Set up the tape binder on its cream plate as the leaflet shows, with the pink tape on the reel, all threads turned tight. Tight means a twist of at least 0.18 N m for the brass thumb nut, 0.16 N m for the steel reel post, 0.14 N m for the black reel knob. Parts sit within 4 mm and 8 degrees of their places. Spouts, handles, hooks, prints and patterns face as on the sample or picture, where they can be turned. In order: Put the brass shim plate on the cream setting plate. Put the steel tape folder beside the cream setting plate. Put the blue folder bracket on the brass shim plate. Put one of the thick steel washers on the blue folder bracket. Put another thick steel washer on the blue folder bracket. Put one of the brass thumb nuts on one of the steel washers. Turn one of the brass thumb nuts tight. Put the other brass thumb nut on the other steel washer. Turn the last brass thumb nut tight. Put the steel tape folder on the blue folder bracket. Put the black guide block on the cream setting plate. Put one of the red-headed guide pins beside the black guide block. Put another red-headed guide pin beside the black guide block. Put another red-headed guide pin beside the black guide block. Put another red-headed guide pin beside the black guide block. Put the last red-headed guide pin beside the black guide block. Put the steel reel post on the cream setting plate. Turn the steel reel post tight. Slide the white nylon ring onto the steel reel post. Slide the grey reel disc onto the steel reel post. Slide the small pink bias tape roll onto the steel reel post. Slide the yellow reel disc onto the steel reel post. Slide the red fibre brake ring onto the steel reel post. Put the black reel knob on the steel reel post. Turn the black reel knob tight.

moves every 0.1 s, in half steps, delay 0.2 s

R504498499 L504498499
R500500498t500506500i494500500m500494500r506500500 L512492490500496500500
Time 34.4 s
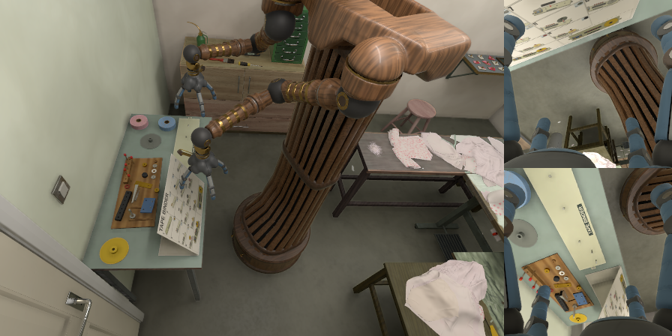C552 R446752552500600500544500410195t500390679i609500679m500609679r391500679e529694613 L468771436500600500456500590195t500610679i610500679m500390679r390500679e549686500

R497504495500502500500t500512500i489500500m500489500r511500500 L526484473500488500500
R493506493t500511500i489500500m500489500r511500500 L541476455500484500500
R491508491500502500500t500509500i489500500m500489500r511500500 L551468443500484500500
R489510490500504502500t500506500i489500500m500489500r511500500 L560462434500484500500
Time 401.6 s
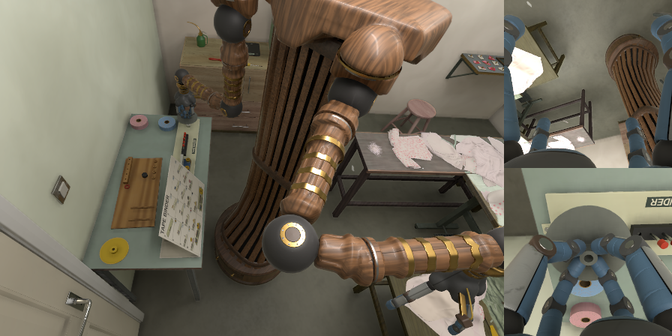C552 R425806583501600499430500428017t500482679i519500679m500519679r482500678e496720510 L631684296500600500409500459195t500610679i610500679m500390679r390500679e528625301

R502510501
R502510501
R501510503
R499510502
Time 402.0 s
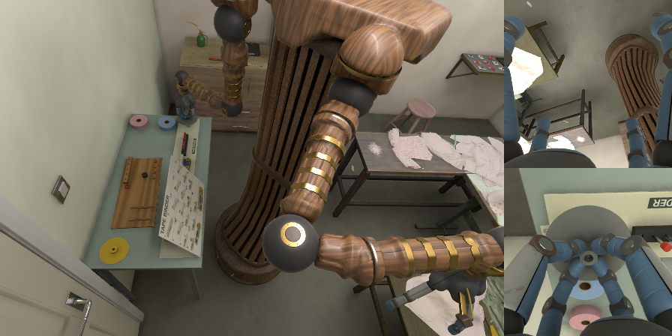C552 R425808583501600499430500428017t500482679i519500679m500519679r482500678e496720511 L631684296500600500409500459195t500610679i610500679m500390679r390500679e528625301

R501510503
R502510501
R502510501
R501510503
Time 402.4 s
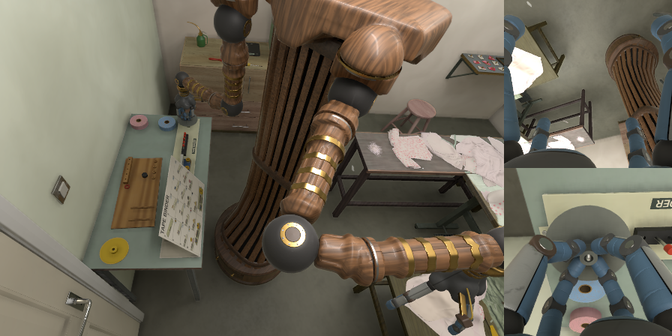C552 R425810583501600499430500428017t500482679i519500679m500519679r482500678e496720512 L631684296500600500409500459195t500610679i610500679m500390679r390500679e528625301

R501510503
R502510501
R502510501
R501510503
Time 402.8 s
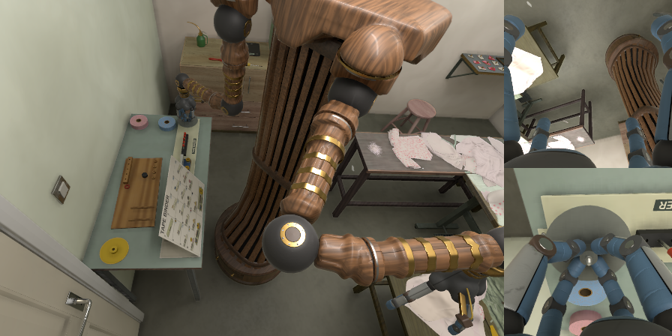C552 R425813583501600499430500428017t500482679i519500679m500519679r482500678e496720513 L631684296500600500409500459195t500610679i610500679m500390679r390500679e528625301

R499508502
R501508503e495500497
R502510501
R500512500
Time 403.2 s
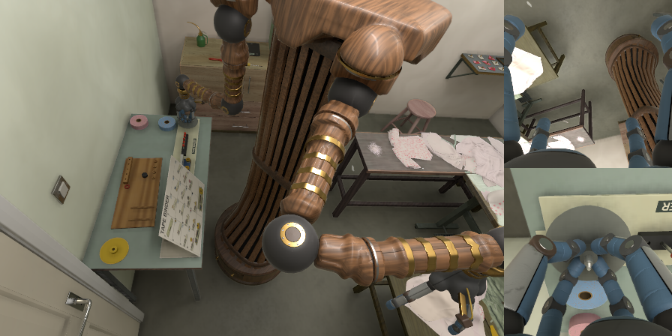C552 R425815583501600499430500428017t500482679i519500679m500519679r482500678e496720514 L631684296500600500409500459195t500610679i610500679m500390679r390500679e528625301

R501510503
R501510503
R502510501
R502510501
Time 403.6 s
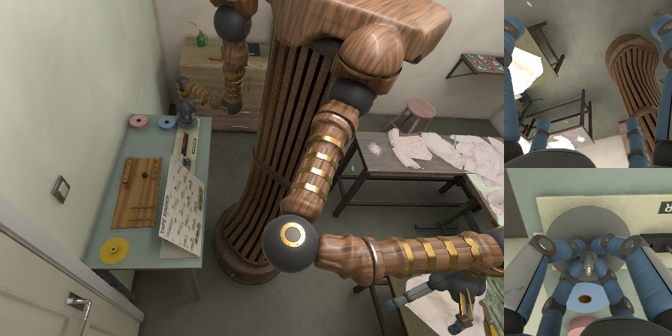C552 R425818583501600499430500428017t500482679i519500679m500519679r482500678e496719514 L631684296500600500409500459195t500610679i610500679m500390679r390500679e528625301

R500510500
R499510502
R501506503
hold
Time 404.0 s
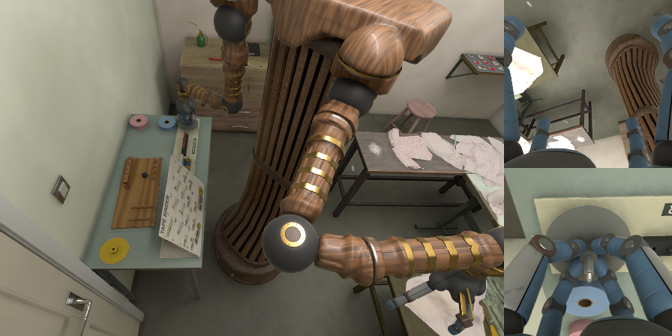C552 R425820583501600499430500428017t500482679i519500679m500519679r482500678e496719515 L631684296500600500409500459195t500610679i610500679m500390679r390500679e528625301

R502500501
hold
hold
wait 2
R501502503
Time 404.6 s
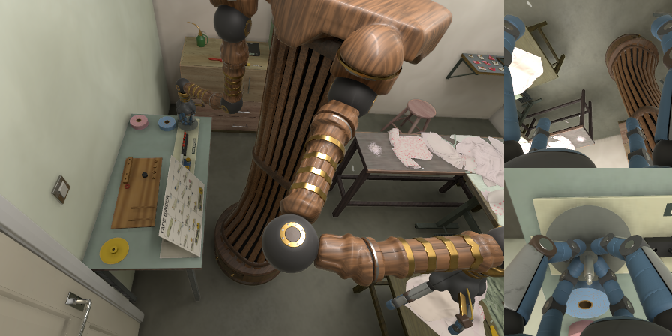C552 R425821583501600499430500428017t500482679i519500679m500519679r482500678e496719516 L631684296500600500409500459195t500610679i610500679m500390679r390500679e528625301

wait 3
Rt501509496i487501494m501486493r511499495
R502500501t500501499i498500499m500498499r502500499
R502498501t500499500i501500500m500501500r499500500
Rt500499500i501500500m500501500r499500500
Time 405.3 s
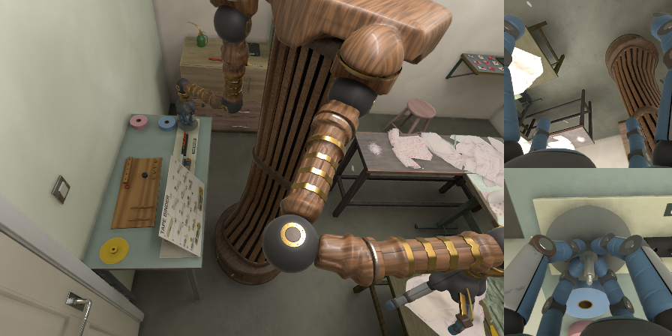C552 R425821583501600499430500428018t500482679i519500679m500519679r482500678e496719516 L631684296500600500409500459195t500610679i610500679m500390679r390500679e528625301

R499498502t500498499i502500499m500502499r498500499
R499496502t500498499i502500499m500502499r498500499
R501486503t500494499i505500499m500505499r495500499
R502476501t500495500i504500500r495500501
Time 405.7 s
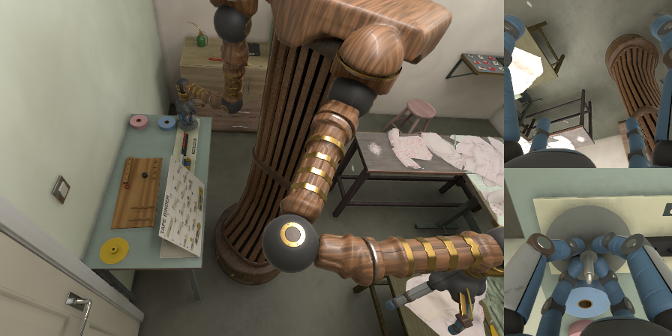C552 R424820583501600499430500428023t500479679i522500679m500521679r480500678e496719516 L631684296500600500409500459195t500610679i610500679m500390679r390500679e528625301

R502462501
R502450501e497506479
R502442501e494504479
R500442500t500496500i504500500m500503500r496500500e496502485
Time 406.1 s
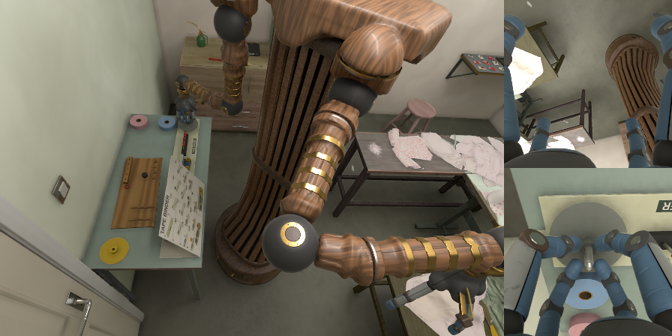C552 R425814583501600499430500428032t500474678i526500678m500526678r475500678e496720513 L631684296500600500409500459195t500610679i610500679m500390679r390500679e528625301

R497442501t500491500i509500500m500509500r490500500e498502490
R492442503499500502500t500486500i514500500m500514500r485500500
R483446503t500483501i518500501m500518501r482500501
R472452502499500502500t500482501i519500501m500519501r481500501
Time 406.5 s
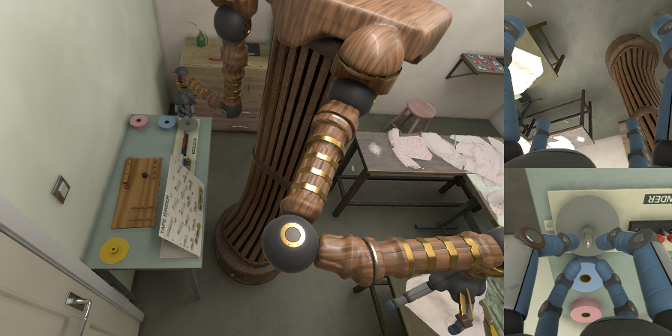C552 R424800583500600499430500428043t500468678i531500678m500531678r469500678e495721509 L631684296500600500409500459195t500610679i610500679m500390679r390500679e528625301

R463456502t500482500i519500500m500519500r481500500
R456462503498500504500t500483500i519500500m500519500r481500500
R452466503500498504500t500483500i519500500m500519500r481500500
R450470502500498504500t500487500i515500500m500515500r486500500
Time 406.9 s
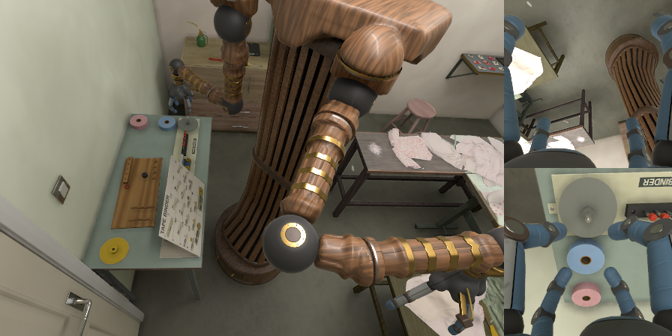C552 R417790583499600499430499428087t500446679i552500679m500552679r447500679e496719515 L631684296500600500409500459195t500610679i610500679m500390679r390500679e528625301

R448476502500500504500
R446478501e480486537
R445480502500500504500
R445482502499500506500r499500500
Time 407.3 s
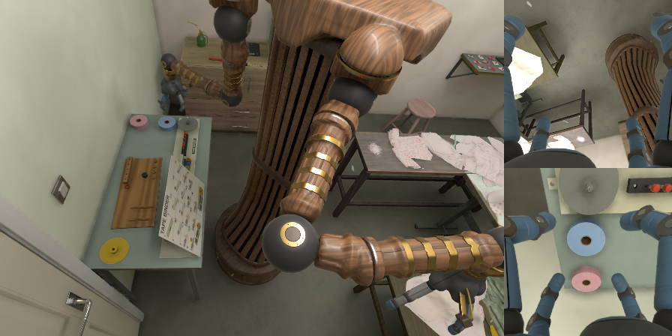C552 R405784583497600500431498428118t500431679i569500679m500569679r432500679e495716525 L631684296500600500409500459195t500610679i610500679m500390679r390500679e528625301

R445486502
R445486502500500504500
R445486502500500504500
R444488502500500504500
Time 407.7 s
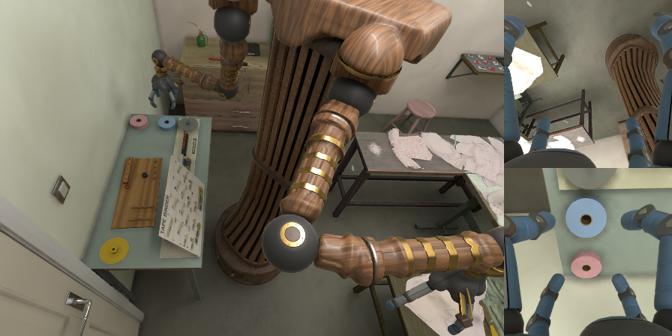C552 R394780583495600499431496428120t500431679i570500679m500570679r431500679e489712534 L631684296500600500409500459195t500610679i610500679m500390679r390500679e528625301

R444488502500500504500e464484525
R444488502500500504500e461484521
R444488502500500504500
R446488501500500504500
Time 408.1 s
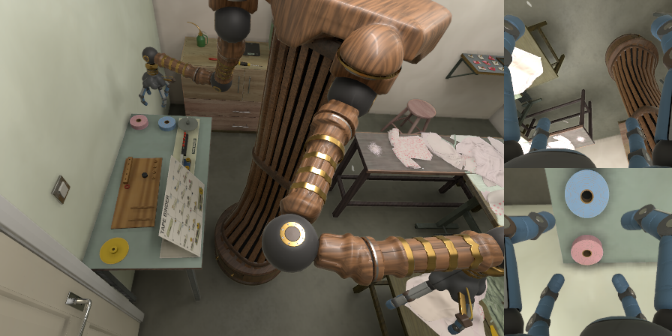C552 R381778583493600499431494428120t500431679i570500679m500570679r431500679e481708542 L631684296500600500409500459195t500610679i610500679m500390679r390500679e528625301

R445488502499500506500
R445490502
R445490500500500504500
R445490500502500505500
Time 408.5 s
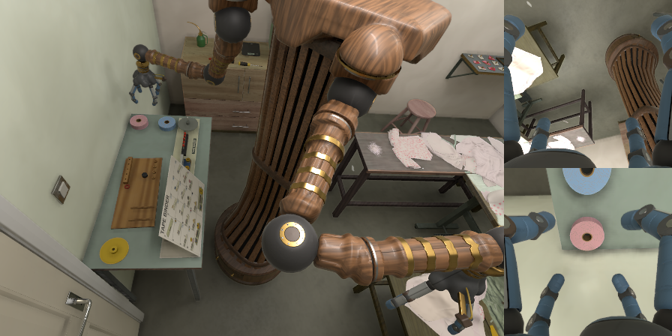C552 R366775584490599499431492428120t500431679i570500679m500570679r431500679e473703548 L631684296500600500409500459195t500610679i610500679m500390679r390500679e528625301

R444492502
R446496501500500504500e451478505
R451500501e456482499
R460506500500500504500
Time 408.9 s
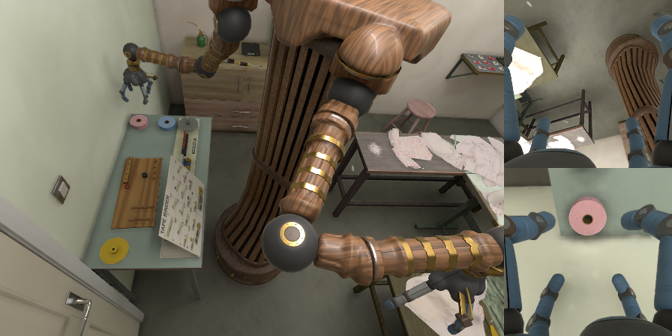C552 R353774584488599500431491428120t500431679i570500679m500570679r431500679e462697552 L631684296500600500409500459195t500610679i610500679m500390679r390500679e528625301

R475510501502500505500
R490514502
R500508500
hold
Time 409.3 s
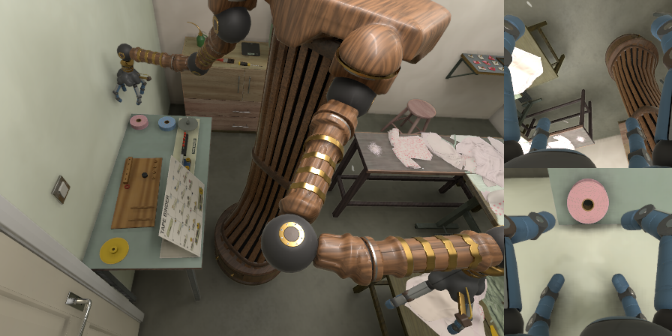C552 R345776584485599500431489428120t500431679i570500679m500570679r431500679e454693552 L630684297500600500409500459195t500610679i610500679m500390679r390500679e528625301

R503496499499500502500
hold
hold
hold
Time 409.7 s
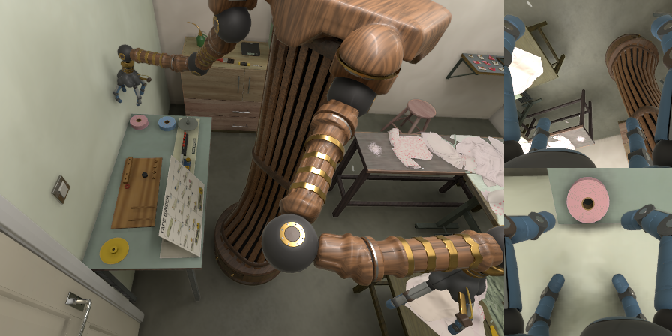C552 R344777584484599499431489428120t500431679i570500679m500570679r431500679e454693552 L631684297500600500409500459195t500610679i610500679m500390679r390500679e529625301

hold
R504496500
hold
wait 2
R504500500 L504504500
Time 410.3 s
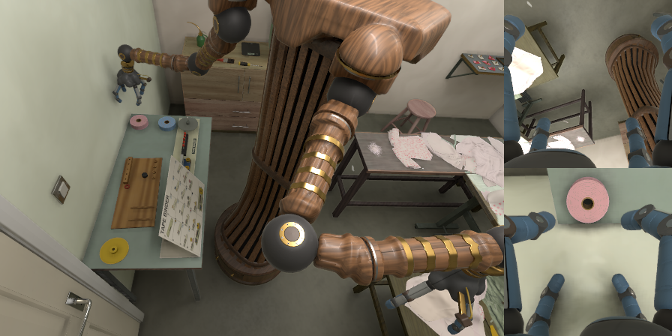C552 R344777584484599499431489428120t500431679i570500679m500570679r431500679e454694552 L631684297500600500409500459195t500610679i610500679m500390679r390500679e528625301

R504510500e499514497 L504514500e497514501
R502524501e499530497 L504528500e497528501
R503538499e498540499 L502540501e497540501
R503546499e498542499 L502548501e496546503
R502550501e498542499 L504550500e496548503
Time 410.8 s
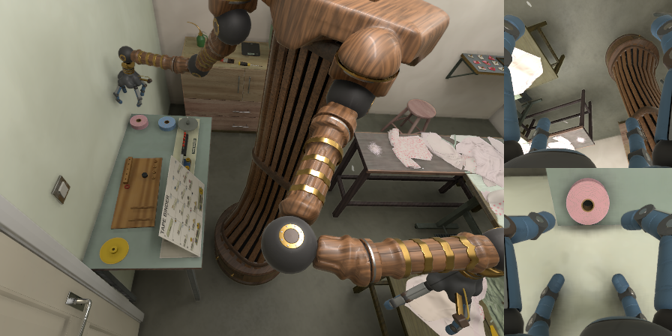C552 R345780584484599499431489428120t500431679i570500679m500570679r431500679e454697552 L631687297500600500409500459195t500610679i610500679m500390679r390500679e529628301

R502546501e498542499 L504548500e497546501
R502538501e500542500 L504542500e497542501
R504538500e500542500 L504542500e497544501
R504540500e499542497 L504544500e496544503
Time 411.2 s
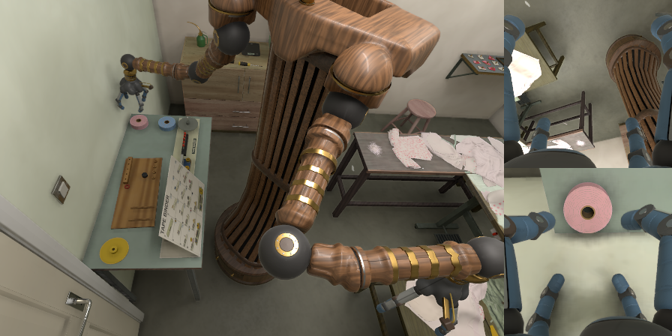C552 R345791584484599499431489428120t500431679i570500679m500570679r431500679e454706552 L631698297500600500409500459195t500610679i610500679m500390679r390500679e528638301

R503538499e499540497 L502540501e496540503
R502536501e500538500 L503536499e497538501
R502536501e500540500 L504538500e497540501
R502536501e500542500 L504540502e497540501
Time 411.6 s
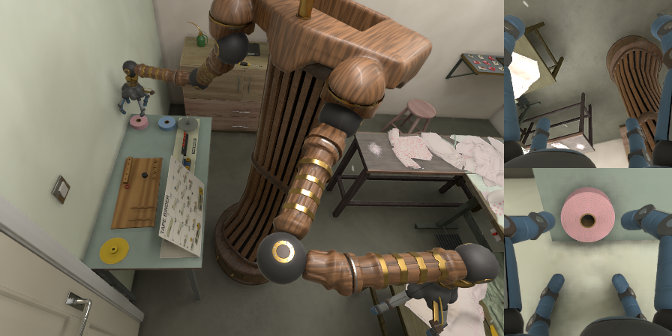C552 R345800583484599499431489428120t500431679i570500679m500570679r431500679e454715551 L631707297500600500409500459195t500610679i610500679m500390679r390500679e528647301

R503528499e502542501 L504530502e497534501
R503512499e502526501 L504516500e497520501
hold
R504498502
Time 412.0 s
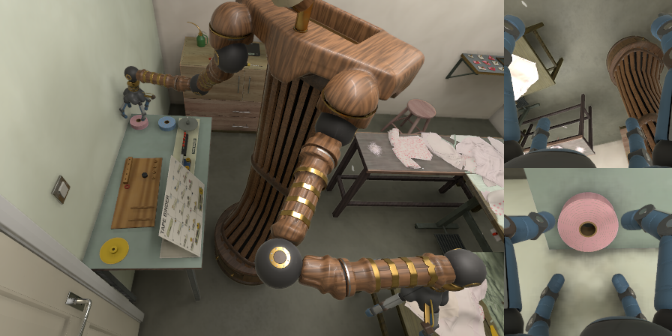C552 R345808583484599499431489428120t500431679i570500679m500570679r431500679e454725552 L631715297500600500409500459195t500610679i610500679m500390679r390500679e528656301

hold
hold
hold
R503518499
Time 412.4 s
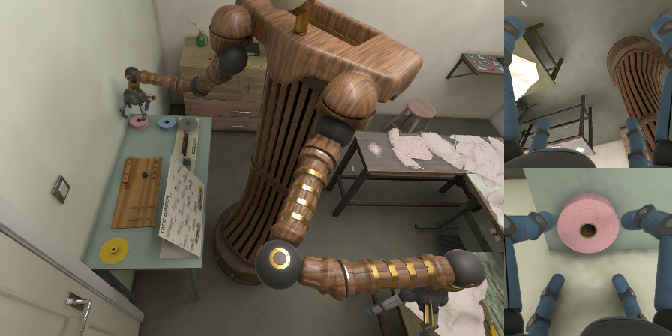C552 R345809584484599499431489428120t500431679i570500679m500570679r431500679e454726552 L631715297500600500409500459195t500610679i610500679m500390679r390500679e529656301

R503540499
R503554499
R500560500
R502554501
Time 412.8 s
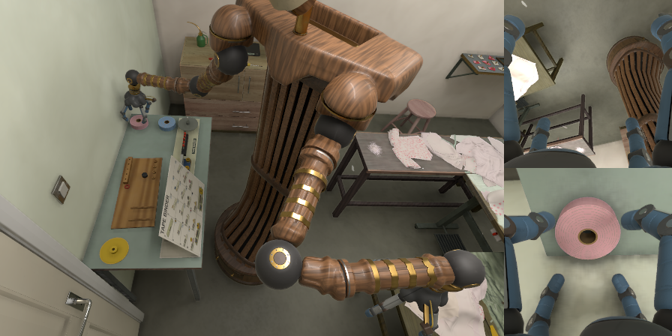C552 R345813583485599499431489428120t500431679i570500679m500570679r431500679e453726551 L631716297500600500409500459195t500610679i610500679m500390679r390500679e529656301

R502540501
R503524499
R503512499
R503504499
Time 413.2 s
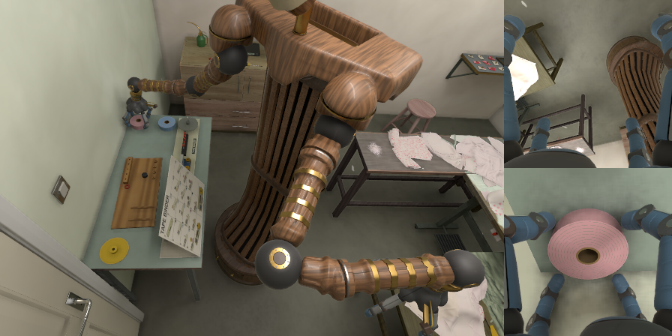C552 R344826583485599499431489428120t500431679i570500679m500570679r431500679e449725550 L631715297500600500409500459195t500610679i610500679m500390679r390500679e529656301

hold
Rt500503500i497500500m500497500r503500500
Rt500505500i495500500m500495500r505500500
Rt500505500
Rt500505500i495500500m500495500r505500500
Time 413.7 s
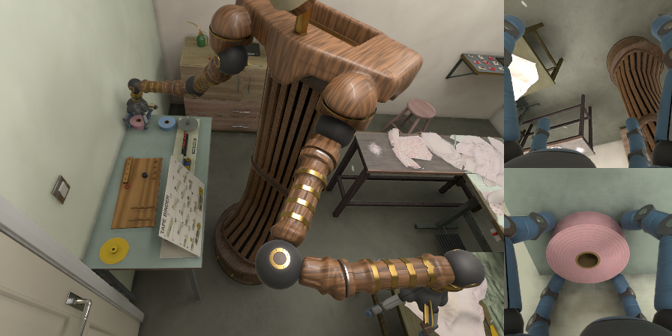C552 R344827583484599499431489428119t500431679i569500679m500570679r431500679e448725549 L631716297500600500409500459195t500610679i610500679m500390679r390500679e529656301

Rt500505500i495500500m500495500r505500500
Rt500505500i495500500m500495500r505500500
Rt500500499i499500500m500495500r505500500
Rt500504499i495500499m500495499r505500499
Rt500509498i488500498m500488498r512500498
Rt500514497i480500496m500482496r518500496
Rt500514497i480500496m500482496r519500496
Rm500482496
Rr518500496
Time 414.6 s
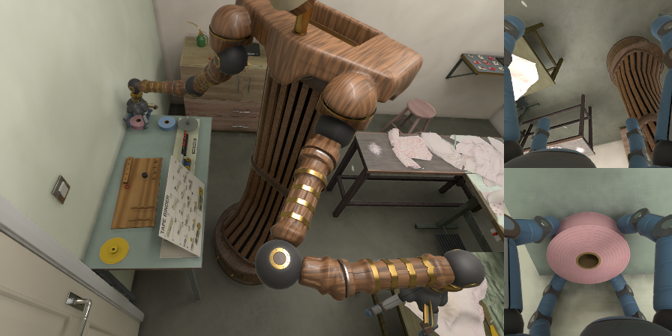C552 R344827583484599499431489428104t500438678i562500679m500562679r439500679e448725549 L631716297500600500409500459195t500610679i610500679m500390679r390500679e529656301

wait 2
R504480502e508506497
R506460501e518510500
R516442499
R533432500
R558434499
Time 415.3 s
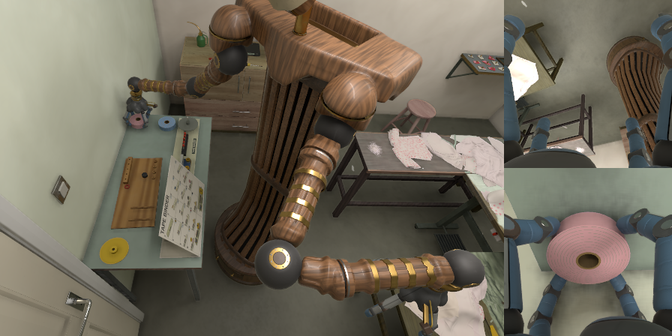C552 R345825583484599499431489428103t500439678i562500679m500562678r439500679e450726549 L631716297500600500409500459195t500610679i610500679m500390679r390500679e529657301

R580438501
R594452499e583542476
R598462499
R602472496
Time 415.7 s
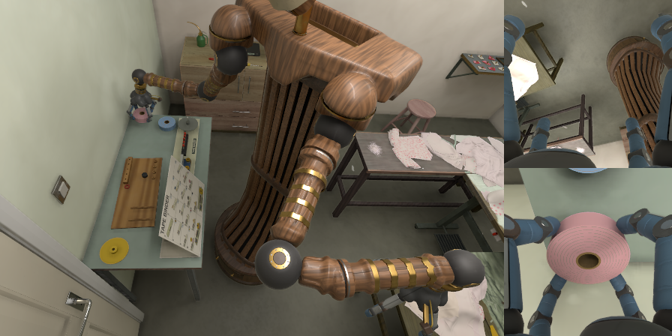C552 R354811583484599500431489428103t500439678i562500679m500562678r439500679e466732550 L631716297500600500409500459195t500610679i610500679m500390679r390500679e529656301

R605476500
R606482498e564536442
R605484500e552534434 L502500501
R603486499e545530431
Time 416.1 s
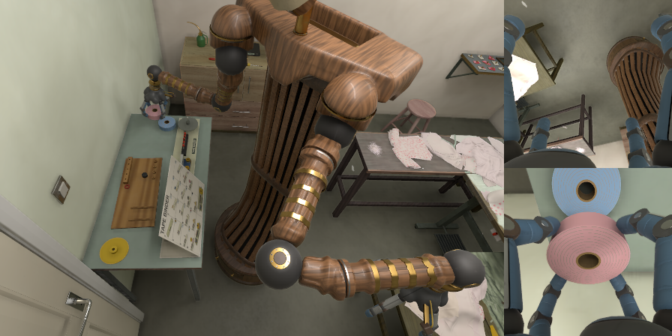C552 R375803583483599500431488428103t500439678i562500679m500562678r439500679e484741540 L631716296500600500409500459195t500610679i610500679m500390679r390500679e528656301

R603488499e535528428
R598490499i481499496e521526426
R594492499e508522424
R589502499e491518418
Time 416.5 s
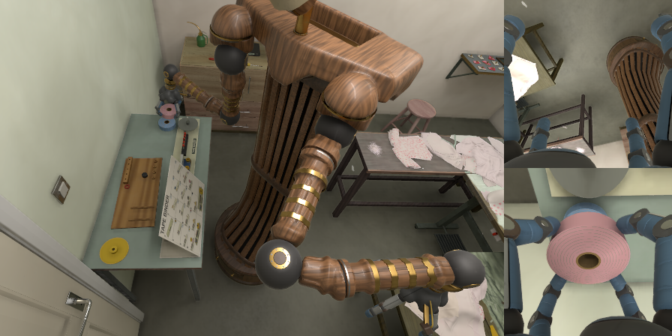C552 R400798583483599500431488428103t500439678i562500679m500562678r439500679e495749523 L631716296500600500409500459195t500610679i610500679m500390679r390500679e528656301

R585516499e468516409
R569532500
R538550500500500496500
R512560499
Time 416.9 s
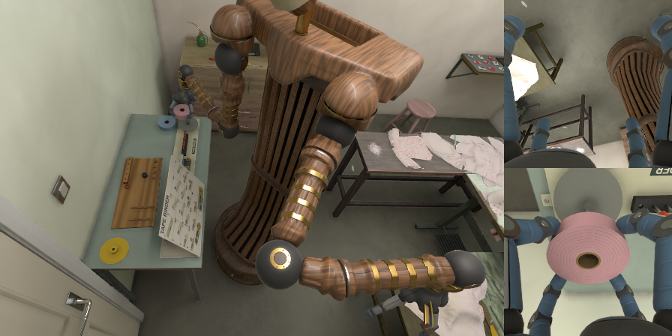C552 R420798583483599500432488428103t500438678i562500679m500561678r439500679e492754502 L631716296500600500409500459195t500610679i610500679m500390679r390500679e528656301

R502552501
R501534503
R501514503
hold
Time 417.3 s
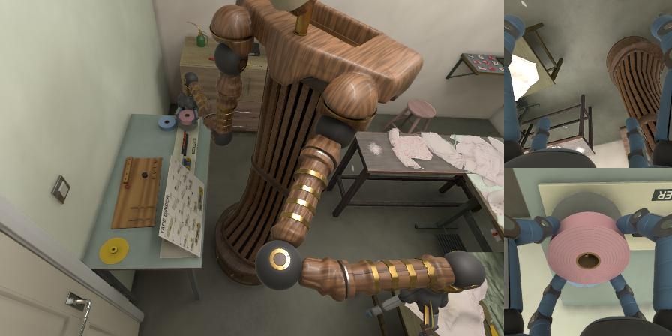C552 R425809582484599499431489428103t500438678i562500679m500561678r439500679e485754493 L631716296500600500409500459195t500610679i610500679m500390679r390500679e528656301

hold
R500500500
hold
hold
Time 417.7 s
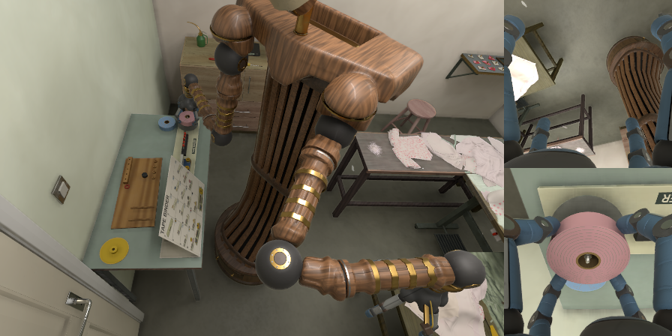C552 R425811583485599500431489428103t500438678i562500679m500561678r439500679e485754493 L631716296500600500409500459195t500610679i610500679m500390679r390500679e528656301

R499502502
hold
hold
R501500503
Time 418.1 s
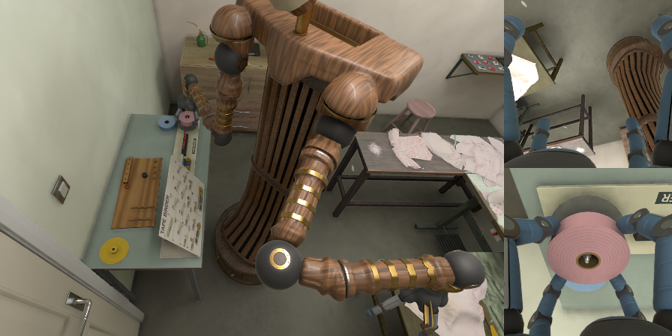C552 R425811582485599500431489428103t500438678i562500679m500561678r439500679e485754493 L631716296500600500409500459195t500610679i610500679m500390679r390500679e528656301

hold
hold
R501502503
R502506505498500499500
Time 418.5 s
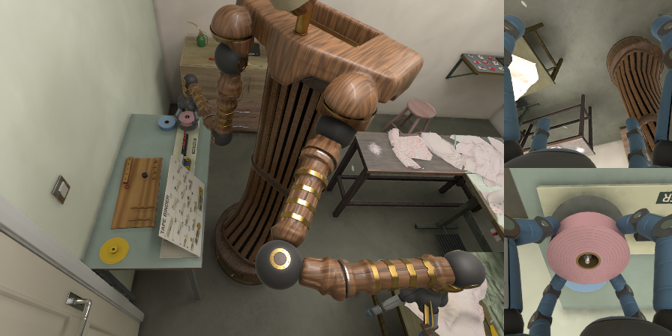C552 R425812583485599500431489428103t500438678i562500679m500561678r439500679e485754493 L631716296500600500409500459195t500610679i610500679m500390679r390500679e528656301

R503510504
R503510504
R501510503
R501510503
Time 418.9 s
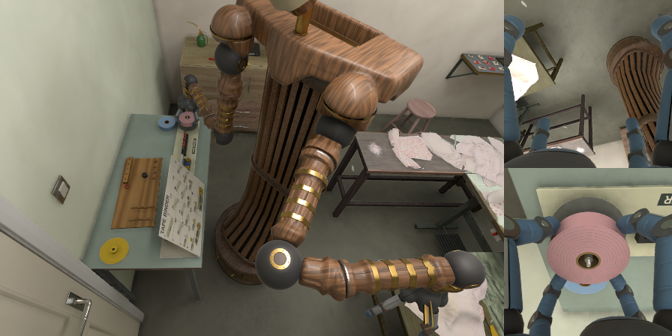C552 R425813583485599499431489428103t500438678i562500679m500561678r439500679e487754495 L631716296500600500409500459195t500610679i610500679m500390679r390500679e528656301

R502508501
R502508501
R501510503
R501510503t500513498i481498496
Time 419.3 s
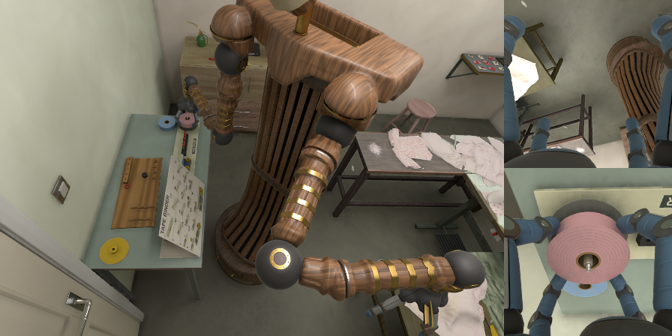C552 R425815583485599499431489428103t500438678i562500679m500561678r439500679e486754494 L631716296500600500409500459195t500610679i610500679m500390679r390500679e528656301

R501510503
R502510501
R502510501
R499508502
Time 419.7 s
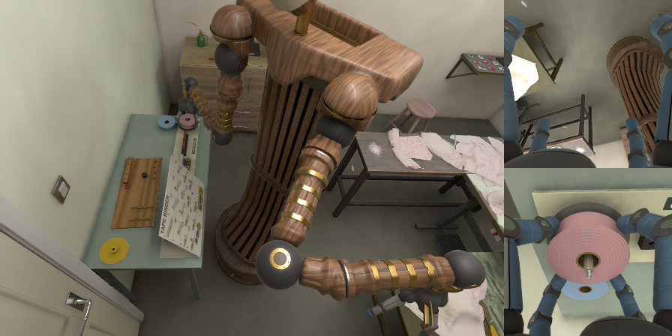C552 R425818583485599499431489428103t500438679i562500679m501561678r439500679e486754494 L631716296500600500409500459195t500610679i610500679m500390679r390500679e528656301

R499506502
hold
hold
Rt500508499i488499498m500489498r511500498
R502500501t500501500i498500500m500498500r502500500
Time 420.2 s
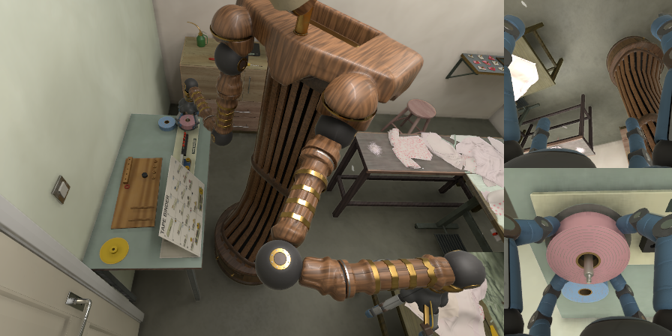C552 R425819583485599499431489428103t500438679i562500679m501561678r439500679e485754493 L631716296500600500409500459195t500610679i610500679m500390679r390500679e528656301

R501498503t500499500i501500500m500501500r499500500
R499498502t500499500i501500500m500501500r499500500
Rt500498500i502500500m500502500r498500500
R502492501t500498500i502500500m500502500r498500500
R502474501t500496500i504500500m500504500r496500500
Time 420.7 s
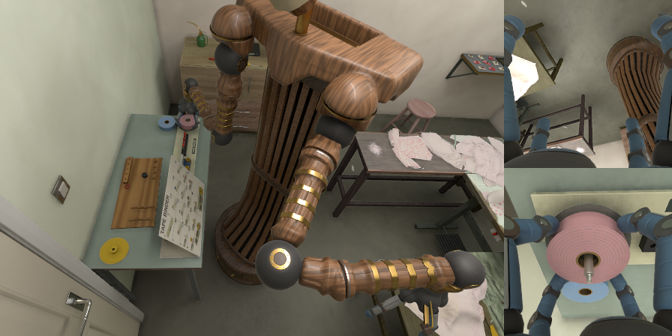C552 R425819583485599499431489428107t500436679i564500679m501563679r437500679e485754493 L631716296500600500409500459195t500610679i610500679m500390679r390500679e528656301

R501454503t500497500i502500500m500503500r497500500
R502430501r497500500
R500414496t500503500i497500500m499497500r503500500
R491422464t500509500i491500500m499491500r509500500e484500479
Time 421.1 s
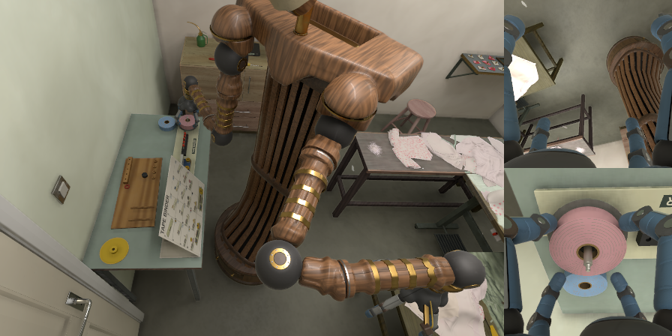C552 R425813583485599499431489428114t500433679i567500679m501566679r434500679e486754494 L631716296500600500409500459195t500610679i610500679m500390679r390500679e528656301

R479442432498500499500t500512500i488500500m500488500r512500500
R474464412499500497500t500512500i488500500m500488500r512500500
R473478409t500513500i488500500m500488500r512500500
R473490405t500513500i487500500m500488500r512500500
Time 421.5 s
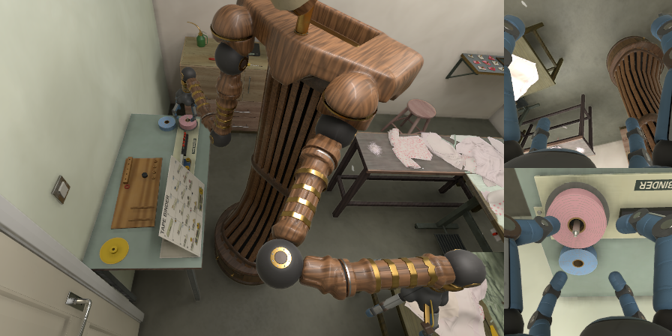C552 R423797575485599499431489428100t500440679i560500679m500560679r441500679e481754488 L631716297500600500409500459195t500610679i610500679m500390679r390500679e528657301

R475494401500500496500t500513500i487500500m500489500r512500500
R475496399t500513500i487500500m500488500r512500500
R475498399t500512500i487500500m500488500r512500500
R474498398497498496500t500506500i494500500m500489500r507500500
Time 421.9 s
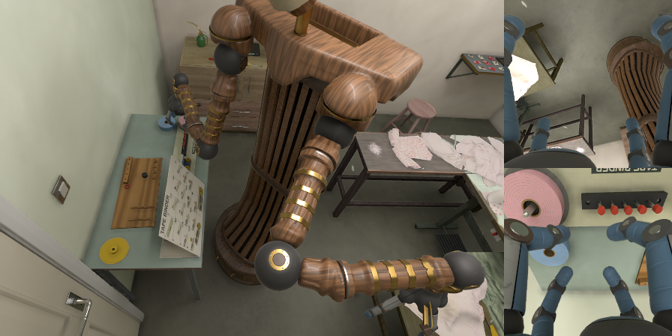C552 R417793557486599500431490428074t500454679i548500679m500547679r453500679e469749463 L630716296500600500409500459195t500610679i610500679m500390679r390500679e528656301

R471496399498498495500t500504500i494500500m500495500r506500500
R470496401t500502499i497500499r502500499
R473498400499500497500t500506498i492500497m500495498r507500497
R473498400499500497500t500501500i498500500m500498500r502500500
